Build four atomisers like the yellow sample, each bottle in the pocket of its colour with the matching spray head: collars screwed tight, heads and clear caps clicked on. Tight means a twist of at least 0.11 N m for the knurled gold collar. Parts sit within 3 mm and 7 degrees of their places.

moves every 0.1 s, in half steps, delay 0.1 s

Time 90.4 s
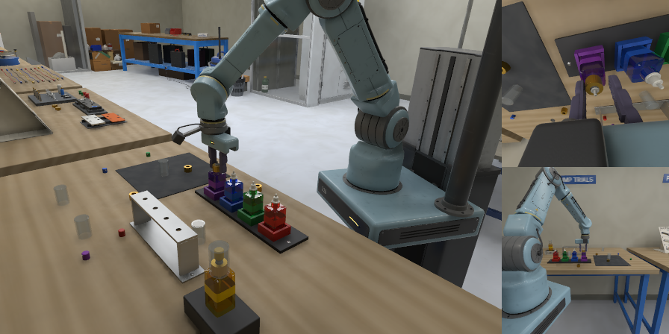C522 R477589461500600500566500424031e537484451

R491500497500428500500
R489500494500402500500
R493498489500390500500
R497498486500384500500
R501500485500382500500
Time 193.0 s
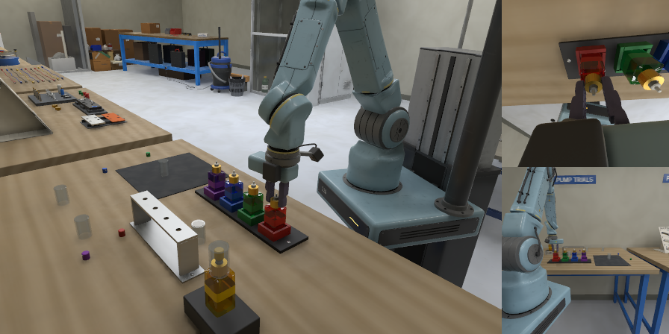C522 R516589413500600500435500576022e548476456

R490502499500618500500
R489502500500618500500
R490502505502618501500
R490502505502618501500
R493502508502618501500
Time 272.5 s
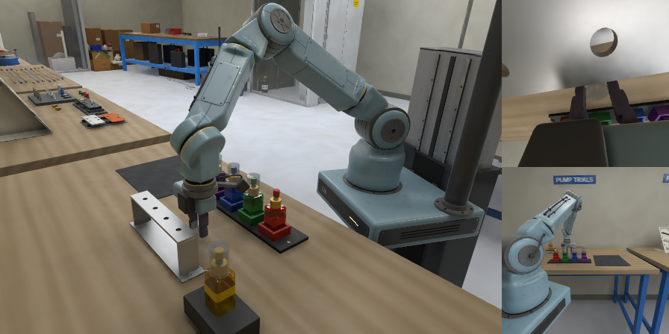C522 R476603405500600500437500577028e509506464

hold
hold
R500500500500500500490
hold
hold
hold
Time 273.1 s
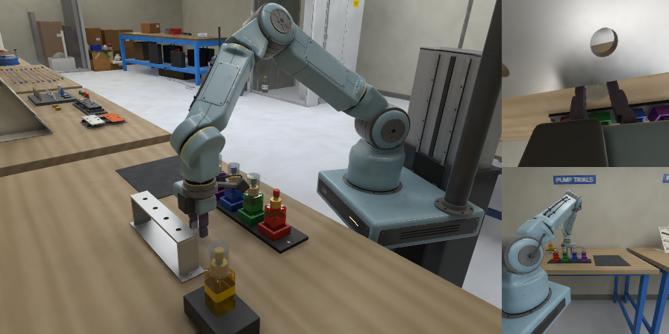C522 R476603405500600500437500577028e509506464

hold
R502484501e502494507
R506466500e510482512
R524446504e526462516
R546432508e542444519
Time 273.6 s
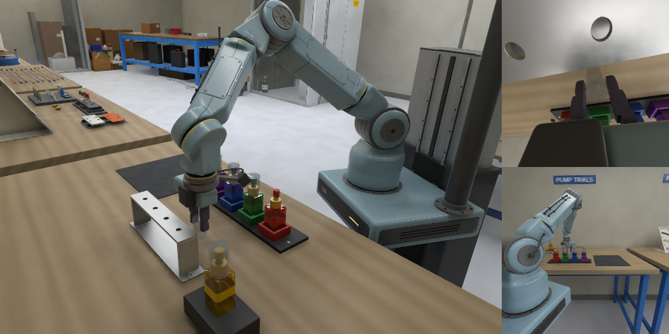C522 R477598406500600500437500577028e510504465

R564424510e553434523
R573424511e560434523
R578428513e566436524
R584434515e570438523
R586440516e570444523
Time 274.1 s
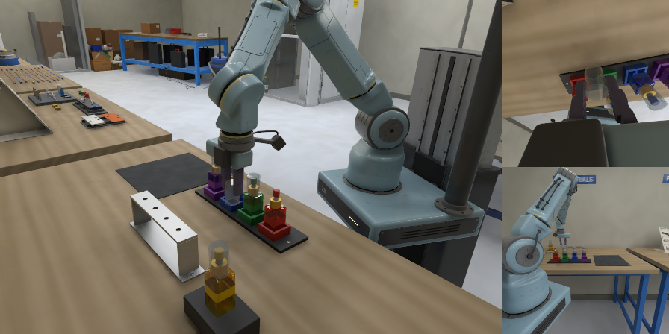C522 R496578409500600500437500577028e525487471

R584450513e569450520
R574472512e557462512
R561494509e540476506
R536510506e518490502
R516516504500500500500
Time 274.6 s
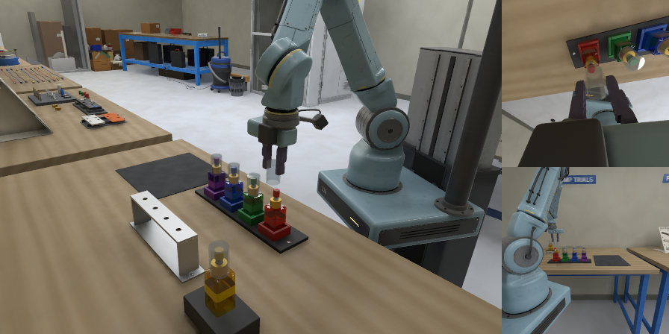C522 R515570412500600500437500577028e542475475

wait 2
R500500500
hold
R500502500
R500510500
R500520500
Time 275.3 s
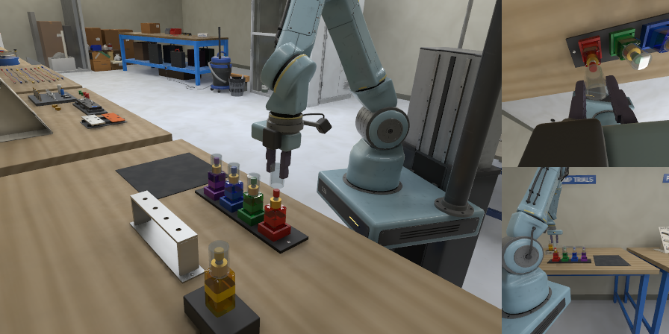C522 R516572412500600500437500577028e542475475

R500530500
R499534502
R500532500
R500526500
R500524500
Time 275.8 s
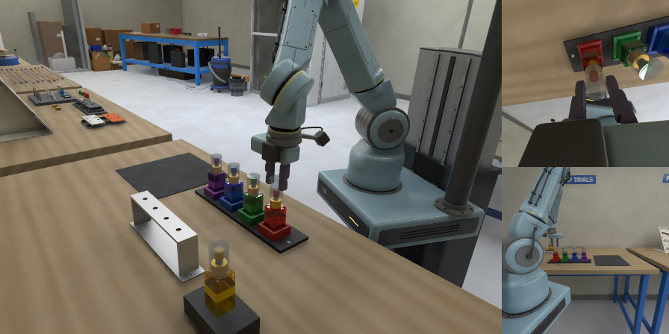C522 R516580412500600500437500578028e538478472

R500522500
R500518500
R500514500
R500512500
R500514500
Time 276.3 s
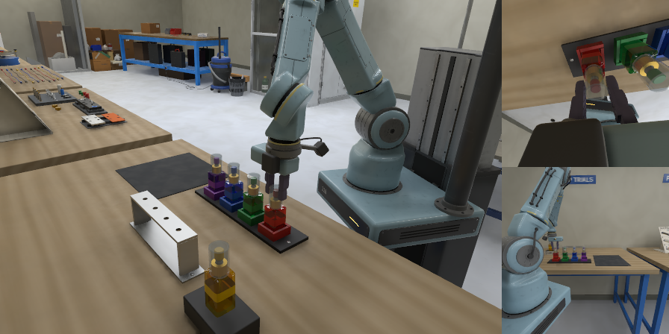C522 R516585412500600500437500578028e535480470

hold
hold
R500508500
R500502500
R500496500
R500492500
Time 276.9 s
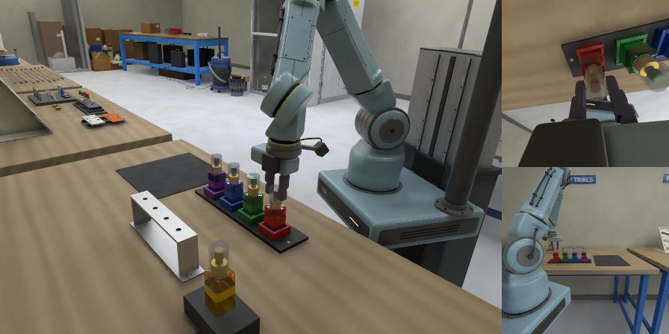C522 R516585412500600500437500577028e536480470

hold
hold
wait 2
R501502498
R501506498500500500512
hold
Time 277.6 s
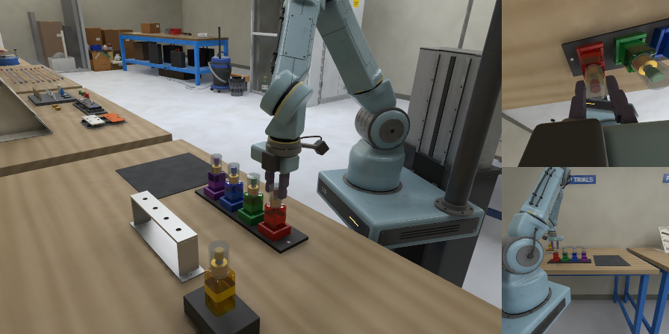C522 R516584412500600500437500577028e536479470

hold
hold
hold
hold
R503488499e501498509
R504472499
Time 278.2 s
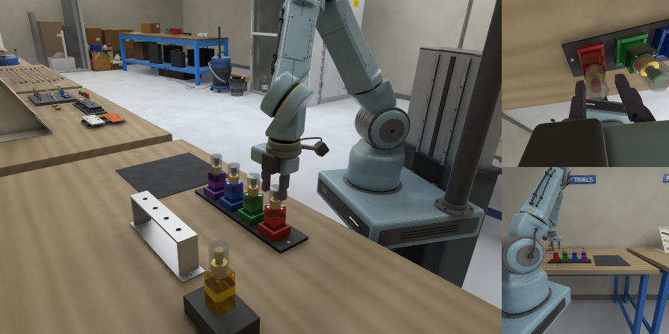C522 R516584412500600500437500577040e536480470

R509452505
R517438512500500500520
R532430529
R543430541
R547446542
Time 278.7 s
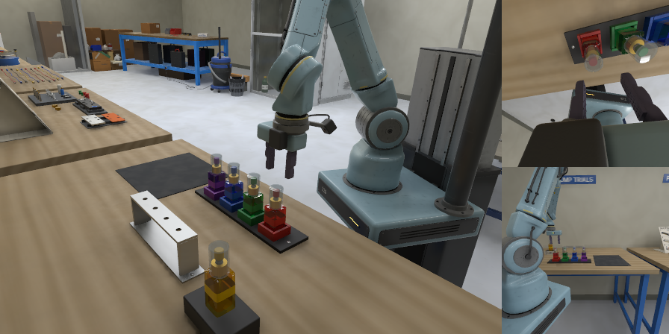C522 R520571415500600500437500578053e547473477

R542464536
R527488525
R514504514
R505508504
R502502501
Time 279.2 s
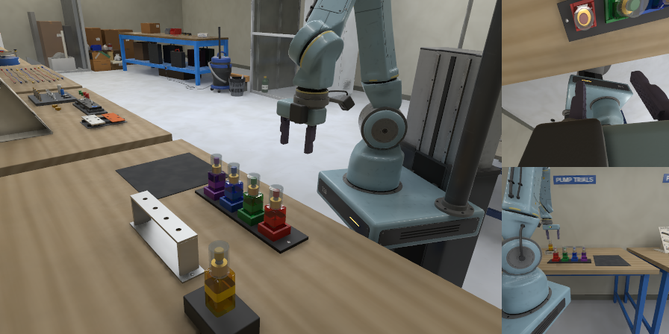C522 R529563423500600500437500577060e565466481

hold
hold
hold
hold
hold
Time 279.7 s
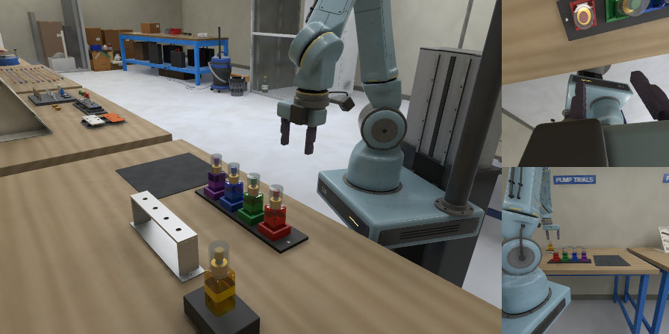C522 R530563423500600500437500577060e565466481

hold
hold
hold
hold
hold
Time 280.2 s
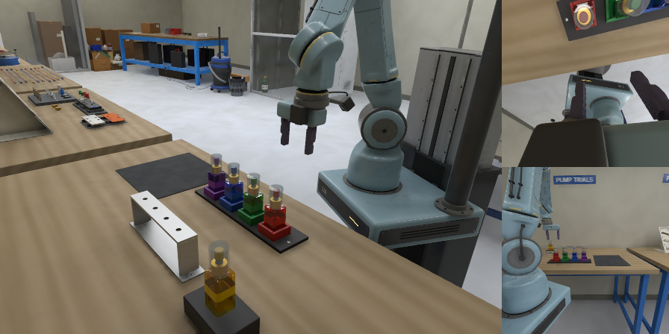C522 R530563423500600500437500577060e565466481

done
